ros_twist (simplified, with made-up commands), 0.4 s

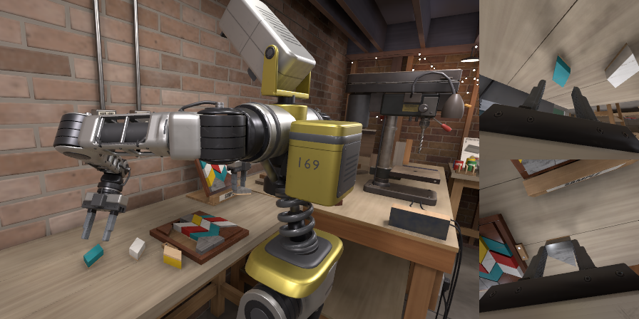R 373 -258 112, 0 0 -100, 1 -100 0, 49. L 459 287 64, -30 46 -83, -85 -53 0, 51. Base. Camera -254 552 439, 60 -77 -20, -78 -62 4

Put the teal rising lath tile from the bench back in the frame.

right_twist: {linear: {x: 0.055, y: 0.235, z: -0.006}, angular: {x: 0.02, y: 0.00, z: 0.02}}
right_gripper: {position: 0.044}
left_twist: {linear: {x: -0.013, y: 0.022, z: 0.023}, angular: {x: -0.55, y: -0.37, z: 0.01}}
left_gripper: {position: 0.052}
cmd_vel: {linear: {x: 0.000, y: 0.000}, angular: {z: 0.000}}
